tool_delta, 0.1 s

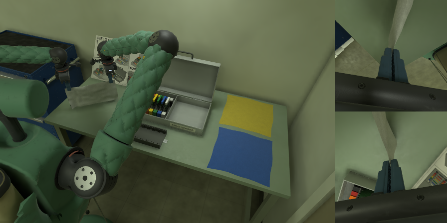R -319 824 1150, 0 100 0, -35 0 94, 2. L -545 824 1067, 0 100 0, 35 0 -94, 2. Base. Camera 1835, 2 68 73, 100 -3 0

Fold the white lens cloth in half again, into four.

R508519501500500486504 L496511501500500486498 B500500500
